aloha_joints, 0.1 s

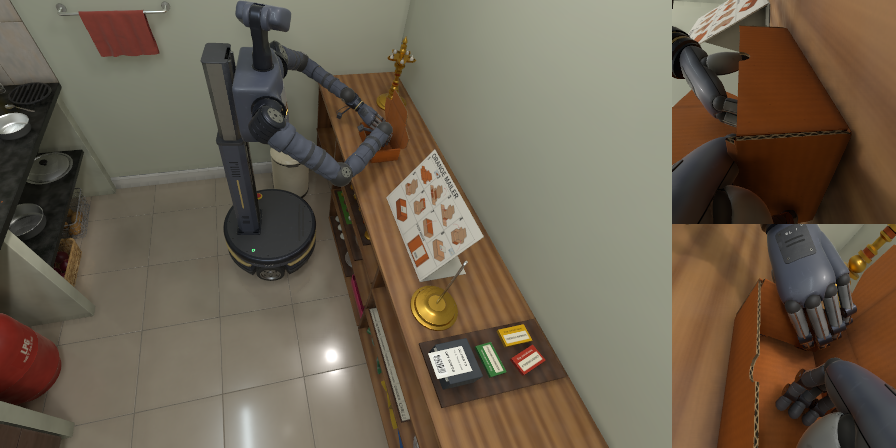R joints 54 13 -61 77 66 -63 -25, 552 58 17, 1 1 -100, 27 96 1, 45, tips 15 17 124, 21 77 125, 4 77 125, -13 77 122, -27 80 109. L joints 32 56 -56 108 28 -21 -26, 575 201 32, 76 10 -64, -23 96 -12, 12, tips 12 -40 123, 21 -67 124, 4 -67 124, -12 -67 122, -27 -69 109. Torso joints 627. Base. Camera 189 -1263 1186, 9 59 -80, 100 -6 7
[0.556, 0.975, -0.980, 1.882, 0.493, -0.370, -0.449, 0.12, 0.012, -0.040, 0.123, 0.021, -0.067, 0.124, 0.004, -0.067, 0.124, -0.012, -0.067, 0.122, -0.027, -0.069, 0.109, 0.936, 0.225, -1.072, 1.342, 1.149, -1.099, -0.433, 0.47, 0.015, 0.017, 0.124, 0.021, 0.077, 0.125, 0.004, 0.077, 0.125, -0.013, 0.077, 0.122, -0.027, 0.080, 0.109, 0.627, 0.000, 0.000, 0.000]

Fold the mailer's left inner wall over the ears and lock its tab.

[0.534, 0.958, -0.991, 1.832, 0.473, -0.297, -0.469, 0.00, 0.018, -0.058, 0.115, 0.021, -0.065, 0.123, 0.004, -0.064, 0.123, -0.013, -0.066, 0.121, -0.027, -0.069, 0.109, 0.923, 0.224, -1.074, 1.318, 1.153, -1.085, -0.454, 0.55, 0.017, 0.010, 0.126, 0.022, 0.078, 0.126, 0.004, 0.076, 0.125, -0.013, 0.077, 0.122, -0.027, 0.080, 0.109, 0.626, 0.000, 0.000, 0.000]
